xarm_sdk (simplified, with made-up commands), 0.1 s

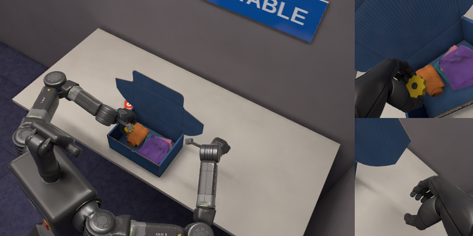R 605 -226 977, 6 2 -100, 96 28 7, 40, tips 14 19 124, 21 74 126, 4 74 125, -13 74 122, -27 77 110. L 424 148 957, -2 0 -100, -97 -25 2, 49, tips 15 -17 124, 21 -82 125, 4 -81 125, -12 -75 121, -27 -78 109. Base. Camera -91 -637 2297, 43 40 -81, 72 -69 4
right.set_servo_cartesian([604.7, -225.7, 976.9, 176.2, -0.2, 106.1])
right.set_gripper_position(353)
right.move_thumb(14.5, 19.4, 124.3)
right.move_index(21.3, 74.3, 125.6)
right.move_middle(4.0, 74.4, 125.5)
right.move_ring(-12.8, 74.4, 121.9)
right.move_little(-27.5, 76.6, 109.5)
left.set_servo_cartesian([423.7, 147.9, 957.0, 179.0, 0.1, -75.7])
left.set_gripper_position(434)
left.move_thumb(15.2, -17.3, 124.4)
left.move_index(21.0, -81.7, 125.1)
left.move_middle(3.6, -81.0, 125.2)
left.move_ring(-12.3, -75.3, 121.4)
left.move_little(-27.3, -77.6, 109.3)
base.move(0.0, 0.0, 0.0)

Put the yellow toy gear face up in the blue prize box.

right.set_servo_cartesian([604.6, -226.0, 977.0, 176.1, -0.3, 106.1])
right.set_gripper_position(356)
right.move_thumb(14.7, 19.8, 124.3)
right.move_index(21.2, 73.7, 125.6)
right.move_middle(4.0, 74.0, 125.5)
right.move_ring(-12.8, 74.0, 121.9)
right.move_little(-27.4, 75.9, 109.5)
left.set_servo_cartesian([436.3, 109.6, 957.0, 178.9, 0.1, -76.2])
left.set_gripper_position(302)
left.move_thumb(16.2, -32.9, 120.9)
left.move_index(20.3, -71.8, 124.1)
left.move_middle(3.9, -75.3, 124.2)
left.move_ring(-12.3, -75.7, 121.4)
left.move_little(-27.2, -77.4, 109.3)
base.move(0.0, -0.2, 0.0)
